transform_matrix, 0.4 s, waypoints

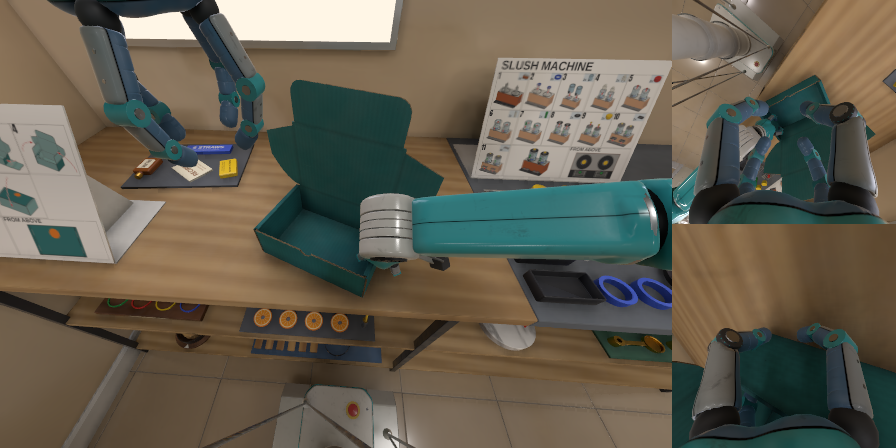R 425 -77 832, 47 -15 -87, -31 89 -33, 42, tips 0 -27 123, 28 0 123, 0 28 123, -28 0 123. L 330 127 1128, 0 -1 -100, 13 99 -1, 50, tips 0 32 123, 31 0 123, 0 -31 123, -32 0 123. Base. Head 4 49. Camera 154 5 1220, 65 4 -76, 7 -100 0
right matrix: -0.822 -0.314 0.475 0.425 -0.427 0.892 -0.150 -0.077 -0.377 -0.326 -0.867 0.832; gripper: 0.042; thumb: 0.000 -0.027 0.123; index: 0.028 0.000 0.123; middle: 0.000 0.028 0.123; ring: -0.028 0.000 0.123
left matrix: -0.992 0.128 -0.001 0.330 0.128 0.992 -0.015 0.127 -0.001 -0.015 -1.000 1.128; gripper: 0.050; thumb: 0.000 0.032 0.123; index: 0.031 0.000 0.123; middle: 0.000 -0.031 0.123; ring: -0.032 0.000 0.123
base: 0.000 0.000 0.000
head: 0.067 0.858

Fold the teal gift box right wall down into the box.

right matrix: -0.822 -0.316 0.474 0.425 -0.428 0.892 -0.148 -0.077 -0.376 -0.324 -0.868 0.833; gripper: 0.028; thumb: 0.000 -0.021 0.123; index: 0.020 0.000 0.123; middle: 0.000 0.020 0.123; ring: -0.020 0.000 0.123
left matrix: -0.992 0.128 0.000 0.330 0.128 0.992 -0.015 0.127 -0.001 -0.014 -1.000 1.128; thumb: 0.000 0.031 0.122; index: 0.032 0.000 0.123
head: 0.069 0.856
